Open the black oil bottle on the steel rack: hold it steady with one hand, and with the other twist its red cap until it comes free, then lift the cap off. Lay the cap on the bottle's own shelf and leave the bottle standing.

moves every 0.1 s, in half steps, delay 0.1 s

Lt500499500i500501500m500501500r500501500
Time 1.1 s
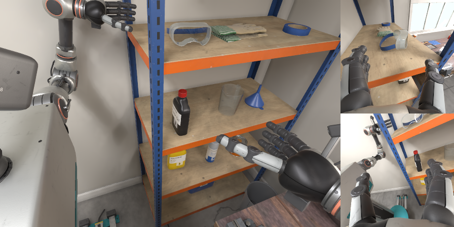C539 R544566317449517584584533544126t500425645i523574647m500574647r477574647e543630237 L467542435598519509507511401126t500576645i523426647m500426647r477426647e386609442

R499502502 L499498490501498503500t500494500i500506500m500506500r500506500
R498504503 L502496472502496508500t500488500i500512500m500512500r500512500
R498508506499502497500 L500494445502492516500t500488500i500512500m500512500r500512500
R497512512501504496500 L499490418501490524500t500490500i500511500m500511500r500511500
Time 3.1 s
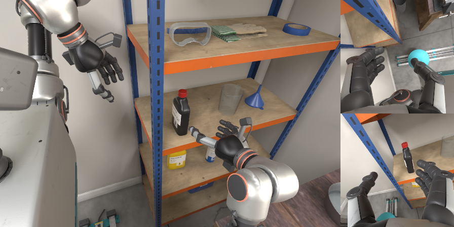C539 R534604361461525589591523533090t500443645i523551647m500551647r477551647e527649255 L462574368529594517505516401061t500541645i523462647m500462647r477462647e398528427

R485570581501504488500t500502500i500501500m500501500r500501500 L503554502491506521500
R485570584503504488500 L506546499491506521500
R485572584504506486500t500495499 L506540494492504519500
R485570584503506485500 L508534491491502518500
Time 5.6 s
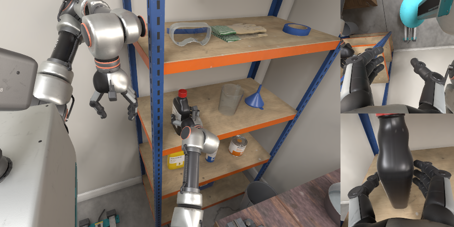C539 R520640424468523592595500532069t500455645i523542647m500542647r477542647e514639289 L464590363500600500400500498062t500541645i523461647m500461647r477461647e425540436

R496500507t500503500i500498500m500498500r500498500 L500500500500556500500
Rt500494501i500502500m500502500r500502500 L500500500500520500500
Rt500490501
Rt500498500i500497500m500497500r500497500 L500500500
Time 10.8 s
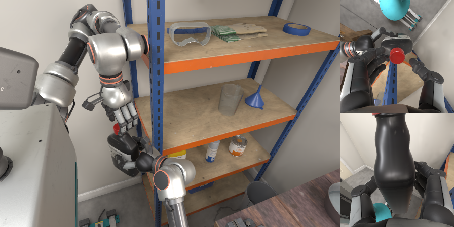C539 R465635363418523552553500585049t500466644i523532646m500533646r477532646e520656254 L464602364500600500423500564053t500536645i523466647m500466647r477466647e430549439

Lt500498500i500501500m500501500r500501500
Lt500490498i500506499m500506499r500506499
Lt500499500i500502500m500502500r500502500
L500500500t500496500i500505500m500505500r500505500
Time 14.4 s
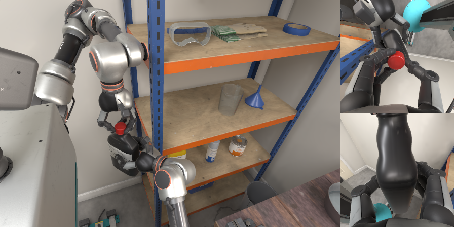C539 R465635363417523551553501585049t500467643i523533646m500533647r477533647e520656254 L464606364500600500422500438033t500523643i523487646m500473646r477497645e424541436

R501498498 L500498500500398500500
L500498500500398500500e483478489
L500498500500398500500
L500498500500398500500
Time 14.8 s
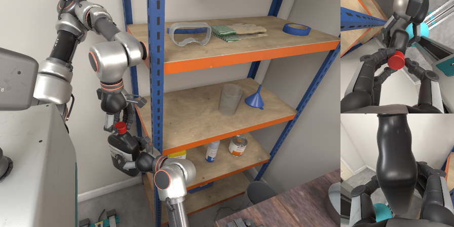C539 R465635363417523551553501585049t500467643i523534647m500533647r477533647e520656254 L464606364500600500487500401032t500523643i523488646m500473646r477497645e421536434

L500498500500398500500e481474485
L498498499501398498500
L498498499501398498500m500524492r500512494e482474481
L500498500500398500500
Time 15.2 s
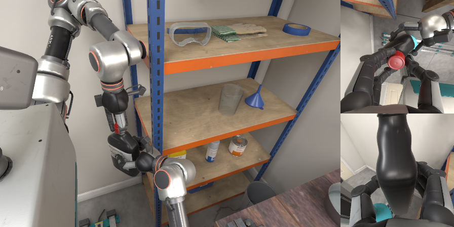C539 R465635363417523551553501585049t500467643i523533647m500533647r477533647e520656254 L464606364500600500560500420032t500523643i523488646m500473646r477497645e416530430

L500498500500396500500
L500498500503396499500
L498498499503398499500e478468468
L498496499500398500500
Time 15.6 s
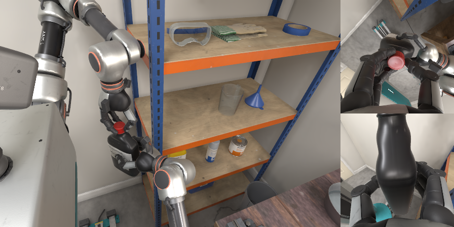C539 R465635363417523551553500585049t500467643i523533647m500533647r477533647e520656254 L464606364500600500599500486033t500523643i523488646m500473646r477497645e412523424

L500496500500398500500e486482481
L500498500503398499500e498490492
L500500500503398499500i500519491r500511495e505500503
L500498500500398500500e501502503
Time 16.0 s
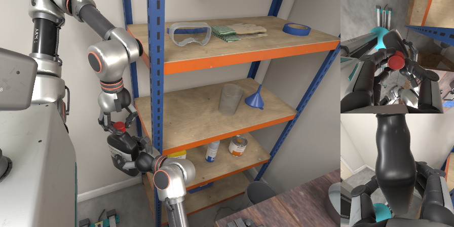C539 R465635362417523551553500585049t500466643i523533647m500533647r477533646e520656254 L464605364500600500581500559033t500523643i523488646m500473646r477497645e410521422

L500498500500398500500e497498498
L498498499500398500500e499498497
L498498499502398501500e500500500
L498498499502398501500e497492491
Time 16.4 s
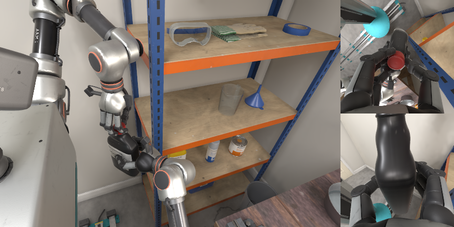C539 R465635362417523551553500585049t500466643i523533647m500533646r477533646e520656254 L464605364500600500517500598032t500523643i523488646m500473646r477497645e410521422

L498498499500404500500
L499492497501440498500
L499488497t500468484m500525491r500510496
L498492499500498500500t500470486i500518492m500524492r500509497
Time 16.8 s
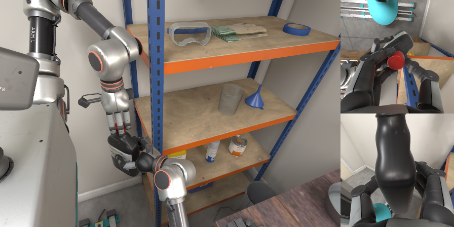C539 R466635362417523552553500585049t500466644i523533646m500533646r477533646e520656254 L464604364500600500464500593032t500523643i523488646m500473646r477497645e408518418

Lt500475490i500515494m500520493r500506499
Rt500535488r500476493 Lt500478491i500513494m500519493r500504498
Lr500505498
L499498497
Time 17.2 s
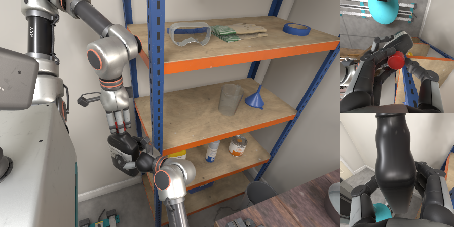C539 R466635363417523551553500585049t500466644i523533646m500533646r477532646e520656254 L464604364500600500463500593033t500524643i523488646m500473646r477496645e407517418

hold
L500486500e497504505
L500462500e485504504
R508496498500502500500 L499456504500498500500
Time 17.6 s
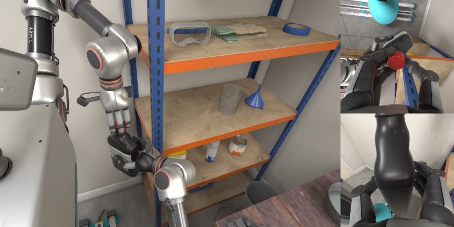C539 R465635362417523551553500585049t500465644i523532646m500532646r477532646e520656254 L464602364500600500463500593033t500524643i523488646m500473646r477496645e406518418

R519496496500504500500 L498468511500496500500t500475490i500514494m500520493
R542496492500510500500 L496480521500492500500t500476490
R568496492500516500500 L495486533500488500500t500477491i500513494m500519493
R585496494500522500500 L492492545500486500500r500504498
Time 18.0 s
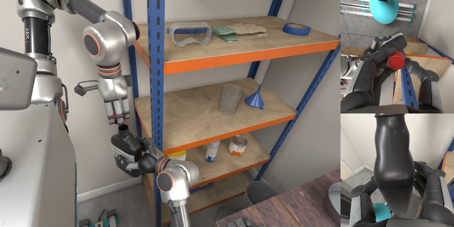C539 R470635362419523555556500583049t500465644i523532646m500532646r477532646e521656251 L463595366500600500460500592033t500524643i523488646m500473646r477496645e401520419

R593496497500524500500 L487498552502482501500t500476490i500514494m500520493r500505498
R595496501500526500500 L482506556502480501500t500472488i500516493m500522492r500507498e463546531
R595496508500528500500 L477518559500478500500t500469485i500518492m500524491r500509497e461558537
R593496519500528500500 L475532563500476500500t500467484i500519491m500525491r500510496e459568540
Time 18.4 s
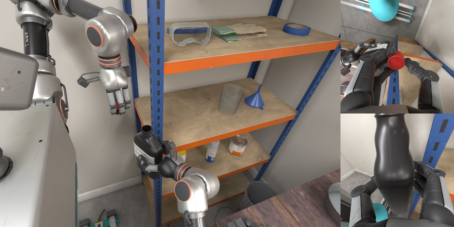C539 R493635362432523570572500570049t500465644i523532646m500532646r477532646e524654242 L460595379500600499447501585033t500524643i523488646m500473646r477496646e391532428

R588496530500526500500 L471546565502476501500e461578541
R579496540503526499500 L471556565503476499500e462596542
R568496550501524498500 L471566565503474499500e466618544
R556496556500522500500 L474572562502474501500e467618536
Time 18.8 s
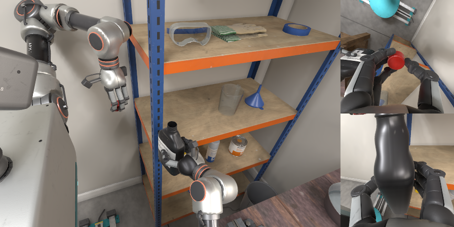C539 R512635369447523582584500554049t500465644i523532646m500532646r477532646e526652244 L455605393501600499432501573032t500523643i523488646m500473646r477497646e382554438

R543494562500518500500 L480572556502478501500e460568507
R532494567500516500500 L484572554503478502500e447500479
R523494573502514501500 L485574555504476501500e451474470
R515494582501514498500 L490576555503478499500e468484479
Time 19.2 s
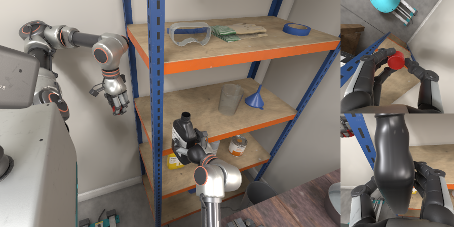C539 R522634383458523588590501543049t500465644i523532646m500532646r477532646e525650256 L451622406499600499420500560032t500523643i523488646m500473646r477497646e373560436

R506496593501512498500 L497576558501478498500
R498498602500510500500 L505572561501478498500
R489496603500508500500 L513564559501480498500
R484494597500506500500 L520556554502480501500
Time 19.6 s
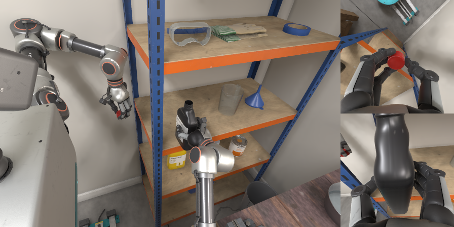C539 R524635404465523591593501536049t500465644i523532646m500532646r477532646e521645274 L451638419500600499411500546032t500523643i523488646m500473646r477496646e372561436

R482494589501504498500 L526550551503482499500
R481494576501504498500 L534544554501482498500
R482494556 L543538558501482498500
R487494534 L553532561501482498500
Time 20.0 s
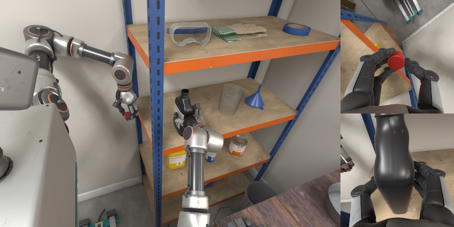C539 R521634422468523592594500533049t500465644i523532646m500532646r477532646e516638288 L458649431500600499406500533032t500523643i523488646m500473646r477496646e379572441

R493494514 L563526564503480499500
R496496502 L570516561503480499500t500468484m500526490r500509496
L571508556503484499500
R498500499 L562510548503488499500
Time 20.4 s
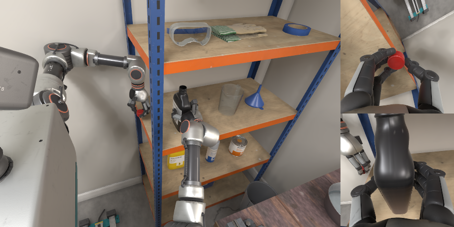C539 R520634425468523592594500533049t500465644i523532646m500532646r477532646e515637290 L471654445500600499402500520032t500523643i523488646m500473646r477496646e390593446

R498510499 L546522533501490498500
R497520498 L528528519501494498500
R498518496 L512524508
R499512497 L502518501t500471487i500517492m500524491r500506498
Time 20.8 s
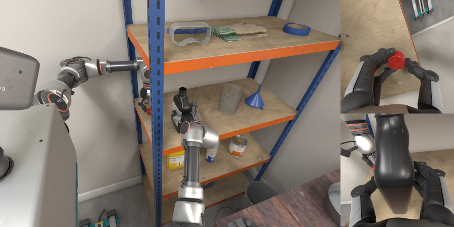C539 R520637425468523592594500533049t500465644i523532646m500532646r477532646e514638290 L480659451500600499401500514032t500523643i523488646m500473646r477496646e397602447

R499506497 L499514497t500477491i500514494m500521493r500503500
R498504499 L499512497t500478492m500520493r500502500
hold
hold
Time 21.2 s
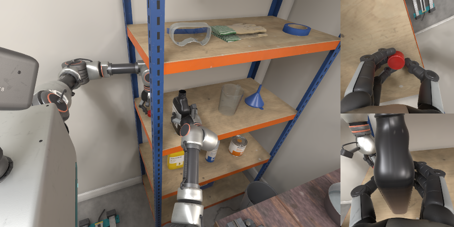C539 R520640425468523592594500533049t500465644i523532646m500532646r477532646e514639290 L480663451500600500401500514033t500524644i523488646m500473646r477496646e397603447

Lt500476491r500503499
Lt500477491i500513494r500502499
R499496497
R498494496
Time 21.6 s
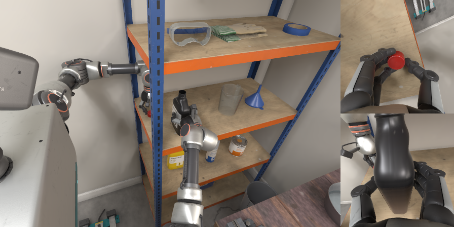C539 R520640425468523592594500533049t500465644i523532646m500532646r477532646e514639290 L480663451500600500401500514033t500524644i523488646m500473646r477496646e397603447

L498498499
hold
hold
L499502497
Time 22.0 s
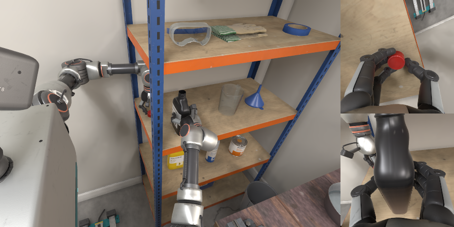C539 R519640425468523592594500533049t500465644i523532646m500532646r477532646e514639290 L480662451500600500401500514033t500524644i523488646m500473646r477496646e397603447

R500498500t500528492i500483496m500483496r500483496 L499504497t500482494i500510496m500515495r500502500
Rt500510499i500494499m500494499r500494499 Lt500494498i500503499m500505499r500501500
Rt500499500i500501500m500501500r500501500 Lt500501500i500499500m500499500r500499500
Rt500499500 Lt500501500i500499500m500499500r500498500
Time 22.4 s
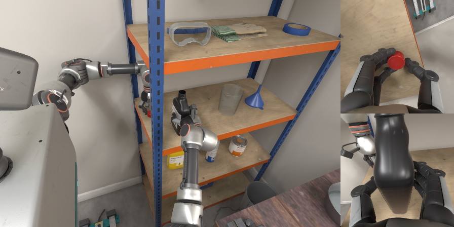C539 R519640425468523592594500533051t500464645i523532646m500532646r477532646e514639290 L480663451500600500401500514034t500525644i523487646m500473646r477496646e397603447

Rt500499499i500502500m500502500r500502500 Lt500501500i500498500m500498500r500497500
Rt500499500i500502500m500502500r500502500 Lt500502500i500498500m500498500r500496501
Rt500496500i500506500m500506500r500506500 Lt500506500i500492500m500494500r500490501
Rt500489500i500513500m500513500r500513500 Lt500514500i500480500m500487500r500476501
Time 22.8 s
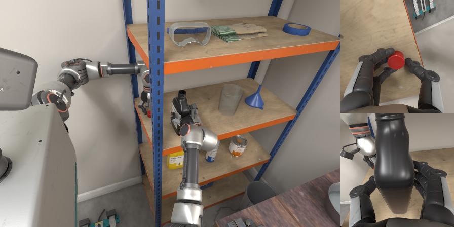C539 R519640425468523592594500533056t500461644i523535646m500535646r477535646e514639290 L480663451500600500401500514038t500526644i523485646m500471646r477496645e397603447

Rt500488500i500514500m500514500r500514500 Lt500514500i500477499m500485500r500466500
Rt500491500i500510500m500510500r500510500 Lt500509500i500478499m500487500r500466500
R500502500i500504500m500504500 Lt500503500i500484499m500494500r500469499
Lt500498500m500501500r500475499
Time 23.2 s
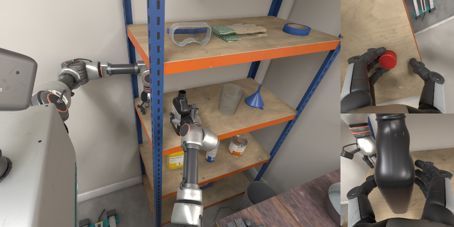C539 R519640425468523592594500533079t500451645i523548647m500548647r477548647e514639290 L480663451500600500401500514070t500538644i523464646m500451646r477473644e397603447

Lt500497501i500495501m500508501r500480500
Li500499501m500514501
Lt500497501i500502501m500518502r500487501
Li500503501m500521502r500489502
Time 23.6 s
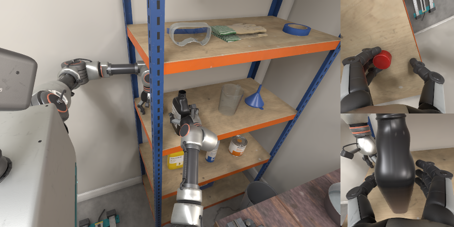C539 R519640425468523592594500533081t500450645i523549647m500549647r477549646e514639290 L480663451500600500401500514078t500538645i523457646m500442645r477460644e397603447

Li500504501m500524501r500490502
Lt500497500i500503501m500526501r500491502
Li500502501m500527500r500492502
Lm500505500r500499500
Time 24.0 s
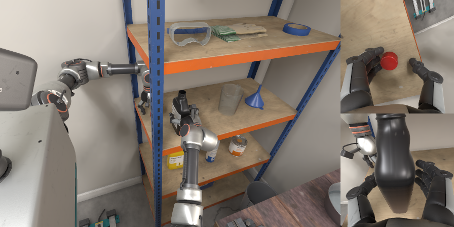C539 R519640425468523592594500533081t500450645i523549647m500549647r477549646e514639290 L480663451500600500401500514056t500536645i523463647m500463647r477453647e397603447

Lt500499500i500503500m500499500r500509500
Lm500498500r500510499
Lr500511500
Lt500489497i500506499m500506499r500503499
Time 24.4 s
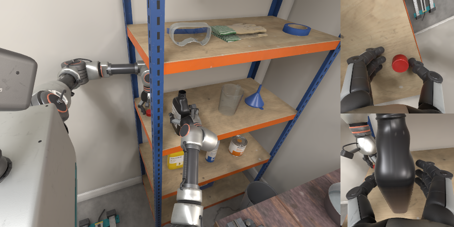C539 R519640425468523592594500533081t500450645i523549647m500549647r477549646e514639290 L480663451500600500401500514052t500536645i523463647m500466647r477458647e397603447

R501500498t500498500i500502500m500502500r500502500 L499502502t500483496i500509499m500509499r500503500
R506500487t500492500i500507500m500507500r500507500 L499490502t500489497i500506499m500505499
R510498471t500487500i500513500m500513500r500512500 L500474500t500504500i500499500m500497500r500501500
R517494449t500486500i500513500m500513500r500513500 L501458498t500514502i500493501m500491501
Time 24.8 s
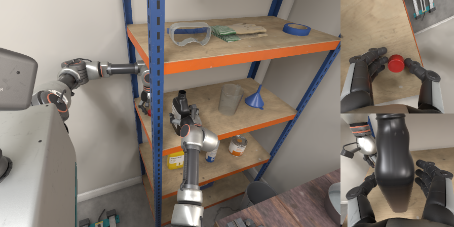C539 R520640424468523592594500533085t500448645i523551647m500551647r477551647e514640289 L480662451500600500401500514034t500524643i523470646m500472646r477464646e397603447

R524492432 L498454499t500514502r500499500
R527486419e533524428 L486468493
R529482413 L466486487i500498500
R530478412 L442490479
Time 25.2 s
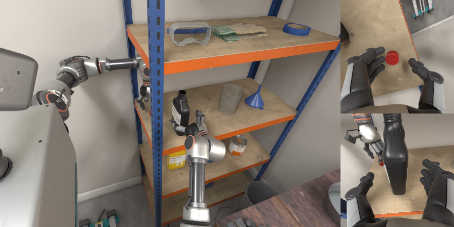C539 R525638408468523592595500532110t500436645i523563647m500563647r477563647e521646272 L478654450500600500401500514056t500537645i523464647m500464647r477463646e393597447

R528476415 L423488471
R521478432 L414486467e434372473
R515484452 L416486468
R508492477 L434490476
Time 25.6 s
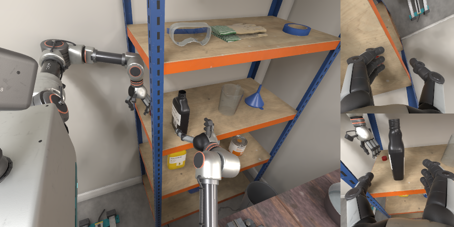C539 R530633392469523592595500532111t500434645i523563647m500563647r477564647e525648261 L464651445500600501401500514057t500538645i523463647m500463647r477463646e382578444

L455496485
L477498495
hold
R502500501
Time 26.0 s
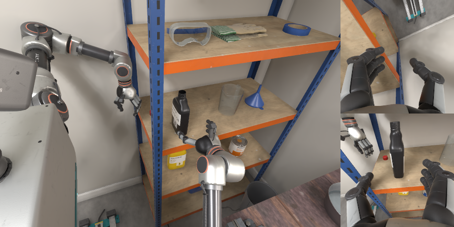C539 R531632389468523592594500533112t500434645i523563647m500563647r477564647e526649259 L453650441500600500401500514057t500538645i523463647m500463647r477463646e375563438

hold
hold
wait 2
R501502503 L502502501
hold
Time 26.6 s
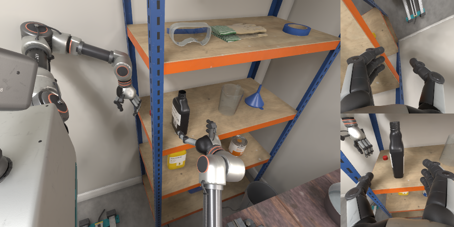C539 R531632390468523592594500533112t500434645i523563647m500563647r477564647e526648259 L453650441500600500401500514057t500538645i523463647m500463647r477463646e375564438

R500500500
hold
hold
hold
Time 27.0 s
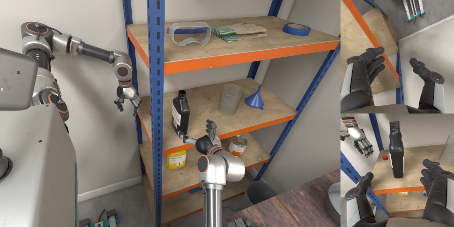C539 R531633390468523592594500533112t500434645i523563647m500563647r477564647e526648259 L453650441500600500401500514057t500538645i523463647m500463647r477463646e375564438

hold
hold
hold
hold
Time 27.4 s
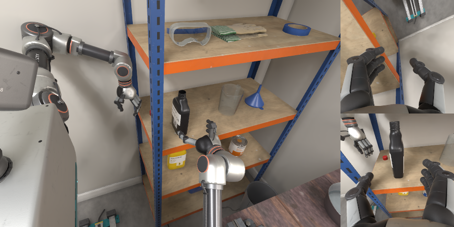C539 R532633390468523592594500533112t500434645i523563647m500563647r477564647e526648259 L453650441500600500401500514057t500538645i523463647m500463647r477463646e375564438

done
